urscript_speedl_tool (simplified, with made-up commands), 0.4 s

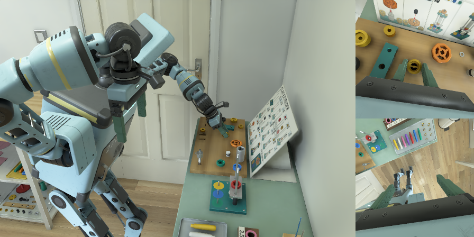R -122 395 630, 0 100 0, -30 0 -95, 110. L 227 865 1274, 56 82 -9, -16 0 -99, 37. Base. Camera 904, -1 52 86, 100 2 0

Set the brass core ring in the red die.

right: speedl(in_tool([0.000, 0.000, 0.000, 0.00, 0.00, 0.00]), a=5)
right: rq_move(0)
left: speedl(in_tool([0.025, 0.008, -0.040, 0.00, 0.00, 0.00]), a=5)
left: rq_move(193)
set_base([0.000, 0.000, 0.000])
